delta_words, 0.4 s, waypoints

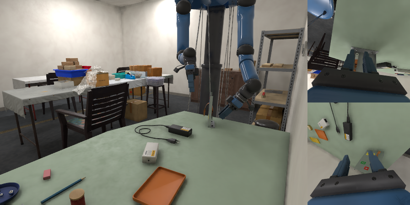R 214 182 997, -1 84 -54, 26 53 81, 58. L 386 334 957, -59 79 17, -27 0 -96, 28. Base. Camera 383, 0 26 97, 100 0 0

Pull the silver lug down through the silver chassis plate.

R right 0 L right 3 up 1 open 6 B500500500
